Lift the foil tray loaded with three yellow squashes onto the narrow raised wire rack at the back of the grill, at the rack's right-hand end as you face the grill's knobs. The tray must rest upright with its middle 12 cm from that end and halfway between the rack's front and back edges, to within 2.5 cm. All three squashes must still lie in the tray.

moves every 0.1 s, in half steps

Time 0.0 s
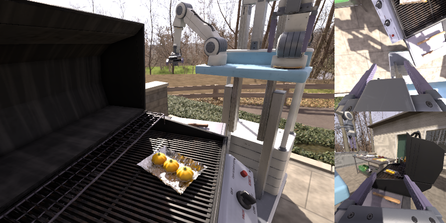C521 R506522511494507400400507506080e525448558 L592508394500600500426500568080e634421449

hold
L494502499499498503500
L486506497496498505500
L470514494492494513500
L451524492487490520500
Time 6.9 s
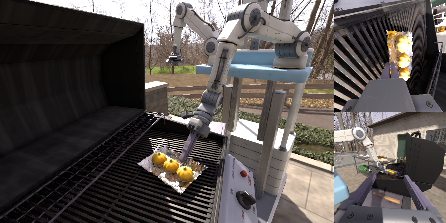C521 R506522511494507400400507506080e525448558 L506592368451570447452428449003e564481415

L500476500
L503458498
L509446496
L517444493
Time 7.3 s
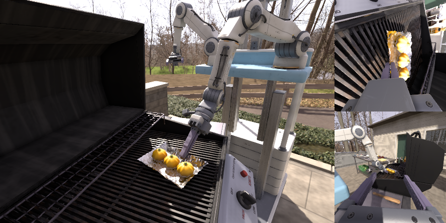C521 R506522511494507400400507506080e525448558 L506588368449567446454426451003e565477416

L522448493
L521460491
L517472493
L509484496
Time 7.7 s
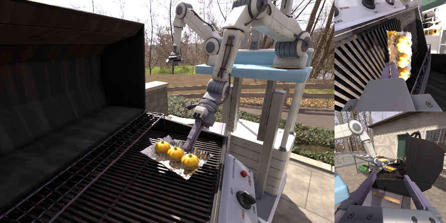C521 R506522511494507400400507506080e525448558 L509580366449567446454426451003e568470415

hold
L502496499498500501500
hold
hold
hold
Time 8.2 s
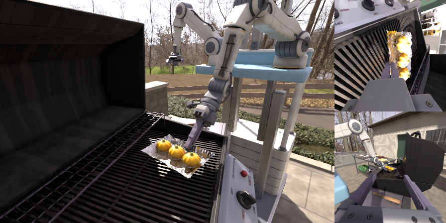C521 R506522511494507400400507506080e525448558 L510579366449567445454425452003e569469415

L502494499500504500500
L502486499500508500500
L504474495502516499500
L506462491504524499500
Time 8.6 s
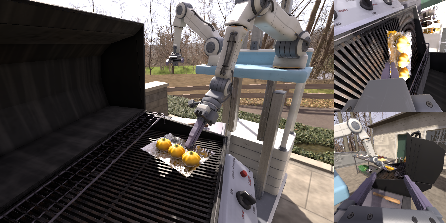C521 R506522511494507400400507506080e525448558 L510577366448567447453426453003e570467414

L504452492504532499500
L502446496503540498500
L494446506502544499500
L488448515502548499500
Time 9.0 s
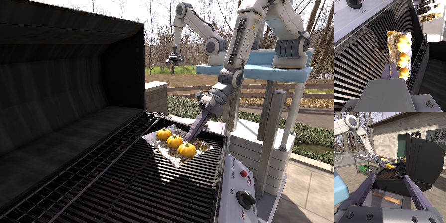C521 R506522511494507400400507506080e525448558 L510569365438568461443427462003e577460410

L479454523500548500500
L471460529499548498500
L465468535499548498500
L460476538500548500500
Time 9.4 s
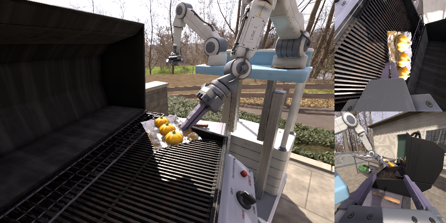C521 R506522511494507400400507506080e525448558 L506562369431569479434427479003e582457408

L457486543500550500500
L452492546500550500500
L447496550500550500500
L443498552500548500500
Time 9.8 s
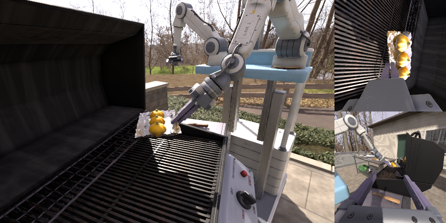C521 R506522511494507400400507506080e525448558 L498560377427569499431427498003e581459407

L441502556500548500500
L438504558500548500500
L438510558500544500500
L443518555500538500500
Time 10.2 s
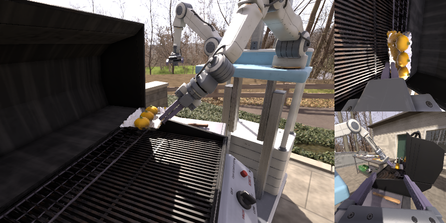C521 R506522511494507400400507507080e525448558 L489560385429569516432428514003e576467407

L454524547498528501500
L465526535500516500500
L478524522498508497500
L488522510497504495500
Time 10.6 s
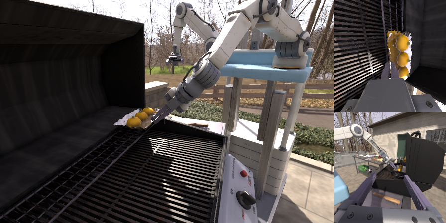C521 R506522511494507400400507507080e525448558 L481565392433570526435428525003e571474408

hold
L500508500499500498500
hold
hold
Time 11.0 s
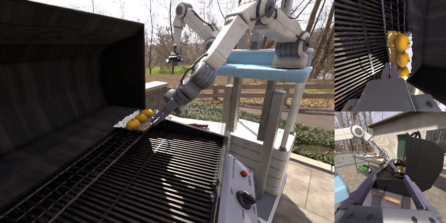C521 R506522511494507400400507507080e525448558 L481567393435571526434430526003e570475408

hold
hold
L500498500500500500517
hold
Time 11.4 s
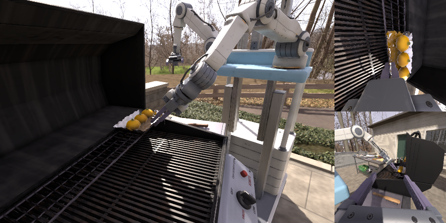C521 R506522511494507400400507507080e525448558 L481567393435571526433430526019e570475408

hold
hold
L504496499
L511490498
L523476492
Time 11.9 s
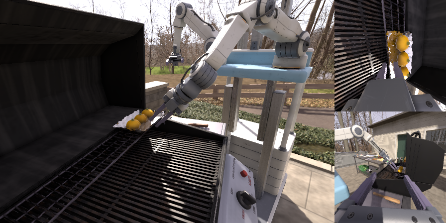C521 R506522511494507400400507506080e525448558 L481566393435571526433430526020e570474408

L536460486501500502500
L549442480503500508540
L557432477507500514540
L558428479510500522540
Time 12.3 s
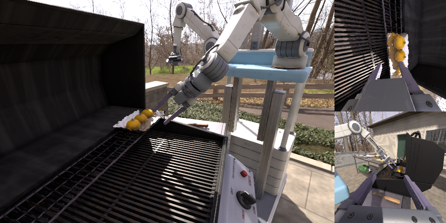C521 R506522511494507400400507506080e525448558 L488558390432569527436427525060e576466406

L555430478509500525520
L547440481509500521500
L536454486504500514500
L523472492
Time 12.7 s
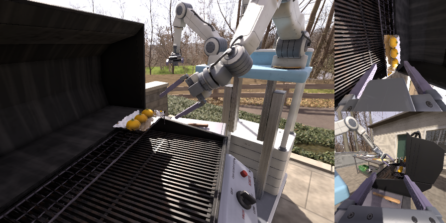C521 R506522511494507400400507506080e525448558 L496548387425559530445419521080e583459403

L512486497
L506494498
hold
hold
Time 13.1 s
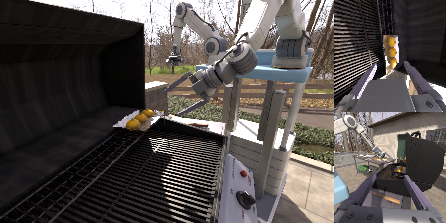C521 R506522511494507400400507506080e525448558 L498546386424558530446418521080e585458403

hold
hold
hold
hold
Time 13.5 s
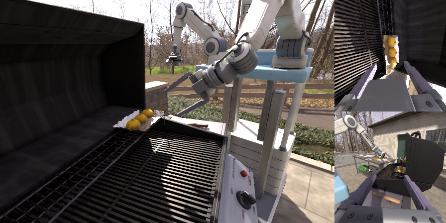C521 R506522511494507400400507506080e525448558 L498546386424558530446418521080e585458403

hold
hold
hold
hold
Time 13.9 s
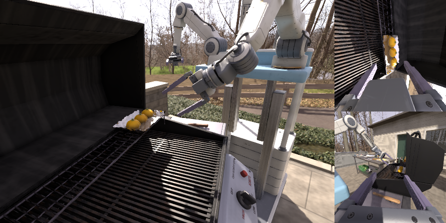C521 R506522511494507400400507506080e525448558 L498546386424558530446418521080e585458403

done
